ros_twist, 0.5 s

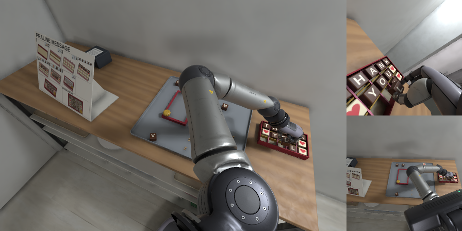R 7 -600 863, -21 -8 -97, -91 -34 22, 14, tips 13 20 104, 13 57 106, 6 36 57, -9 35 51. Base. Head -46 52. Camera 103 -57 1425, 43 -44 -78, -72 -70 0

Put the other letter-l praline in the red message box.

twist: {linear: {x: -0.004, y: 0.000, z: -0.019}, angular: {x: 0.00, y: -0.01, z: -0.02}}
gripper: {position: 0.000}
thumb: {thumb_x: 0.000, thumb_y: 0.000, thumb_z: 0.000}
index: {index_x: 0.000, index_y: 0.000, index_z: 0.000}
middle: {middle_x: 0.000, middle_y: 0.000, middle_z: 0.000}
ring: {ring_x: 0.000, ring_y: 0.000, ring_z: 0.000}
cmd_vel: {linear: {x: 0.000, y: 0.000}, angular: {z: 0.000}}
head: {pan: 0.00, tilt: 0.00}
